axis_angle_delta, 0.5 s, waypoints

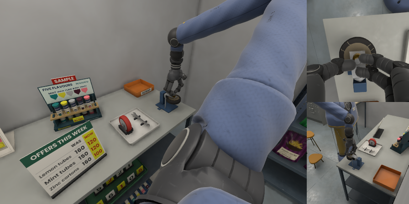R 327 -821 132, -1 0 -100, 45 89 -1, 1, tips 0 -15 159, 15 11 161, -15 6 158. Base. Head -62 34. Camera 91 -86 579, 39 -73 -56, -88 -47 0

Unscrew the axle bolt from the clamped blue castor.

position: 0.2 0.6 0.0; rotation: 0.01 0.00 1.00 58.5; gripper: 0.0; thumb: 0.0 0.5 -0.3; index: 0.0 -0.6 -0.3; middle: 0.0 0.0 0.0
base: 0.0 0.0 0.0
head: 0.1 0.0
